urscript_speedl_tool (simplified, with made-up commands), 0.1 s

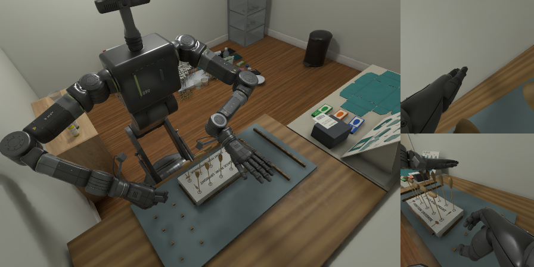R -235 777 448, 31 82 48, 84 0 -55, 41, tips 15 19 125, 24 74 126, 7 75 126, -10 40 66, -21 39 59. L 99 735 466, 31 86 -40, -51 51 69, 29, tips 56 -104 74, 27 -143 97, 4 -153 102, -18 -145 97, -40 -123 85. Base. Camera 878, -7 72 69, 100 10 0

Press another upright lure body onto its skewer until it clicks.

right: speedl(in_tool([0.002, -0.005, -0.001, 0.00, 0.00, 0.00]), a=5)
right: rq_move(148)
right: set_thumb([0.000, 0.000, 0.000])
right: set_index([0.000, 0.000, 0.000])
right: set_middle([0.000, 0.000, 0.000])
right: set_ring([0.000, 0.000, 0.000])
right: set_little([0.000, 0.000, 0.000])
left: speedl(in_tool([-0.007, 0.015, 0.035, 0.19, -0.04, -0.02]), a=5)
left: rq_move(177)
left: set_thumb([0.000, 0.000, 0.000])
left: set_index([0.000, 0.000, 0.000])
left: set_middle([0.000, 0.000, 0.000])
left: set_ring([0.000, 0.000, 0.000])
left: set_little([0.000, 0.000, 0.000])
set_base([0.000, 0.000, 0.00])
